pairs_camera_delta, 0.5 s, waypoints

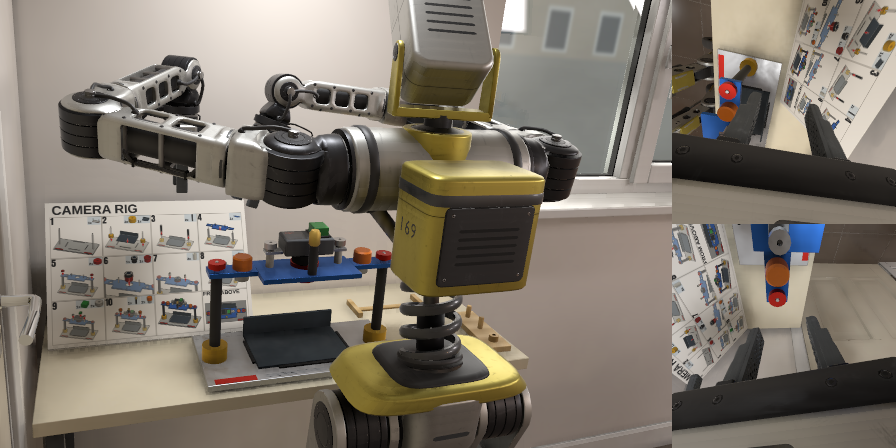R -169 -50 1168, -35 93 9, 58 30 -76, 49. L -303 -81 1218, -8 95 30, -34 -31 89, 50. Base. Camera 668, 8 -95 -30

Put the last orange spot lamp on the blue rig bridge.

done
